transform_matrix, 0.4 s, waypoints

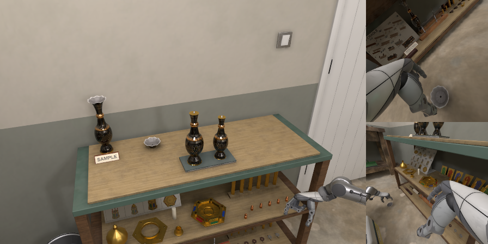R 494 -323 626, -25 43 -87, 87 50 0, 53, tips 11 3 134, 16 99 136, 7 47 80, -11 44 71. L 434 301 108, 0 0 -100, -96 26 0, 55, tips 11 -2 134, 17 -100 136, 7 -47 80, -11 -43 72. Base. Camera -200 371 1593, 85 -23 -48, -28 -96 -3
right matrix: -0.432 0.866 -0.251 0.494 0.751 0.499 0.431 -0.323 0.499 -0.002 -0.867 0.626; gripper: 0.053; thumb: 0.011 0.003 0.134; index: 0.016 0.099 0.136; middle: 0.007 0.047 0.080; ring: -0.011 0.044 0.071
left matrix: -0.263 -0.965 -0.003 0.434 -0.965 0.263 -0.003 0.301 0.003 0.002 -1.000 0.108; gripper: 0.055; thumb: 0.011 -0.002 0.134; index: 0.017 -0.100 0.136; middle: 0.007 -0.047 0.080; ring: -0.011 -0.043 0.072
base: 0.000 0.000 0.000

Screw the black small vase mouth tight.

right matrix: -0.432 0.866 -0.251 0.494 0.751 0.500 0.431 -0.323 0.499 -0.003 -0.867 0.626; index: 0.016 0.098 0.136
left matrix: -0.262 -0.965 0.000 0.434 -0.965 0.262 -0.001 0.301 0.001 -0.001 -1.000 0.081
